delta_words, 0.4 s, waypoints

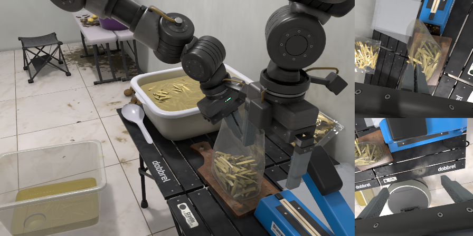R 156 343 431, 0 100 0, 40 0 -92, 110. L 150 435 650, 45 89 3, -80 42 -44, 3. Camera 612, 0 52 85, 100 -1 0

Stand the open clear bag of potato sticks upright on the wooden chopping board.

R right 0 L down 1 tipaway 0 open 64
